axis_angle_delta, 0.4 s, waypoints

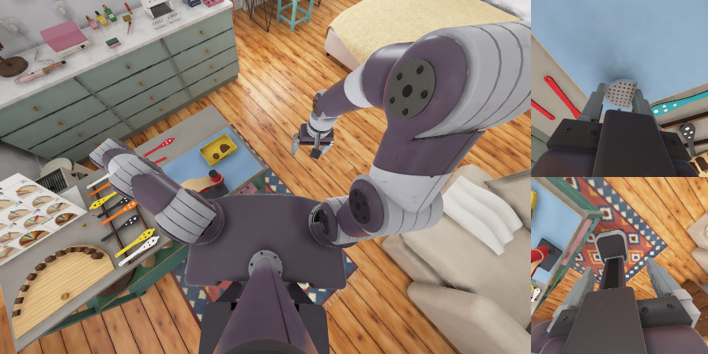R 319 -143 1221, 0 0 -100, 0 -100 0, 94. L 327 595 872, 1 1 -100, -100 -2 -1, 50. Base. Camera -2 5 1779, 36 1 -93, 2 -100 0

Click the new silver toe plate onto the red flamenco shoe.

right position: 0.0 0.0 0.0; rotation: 0.99 0.12 0.00 0.1
left position: -1.7 -2.9 8.6; rotation: -0.01 -0.01 1.00 24.3; gripper: 4.0
base: 0.0 0.0 0.0
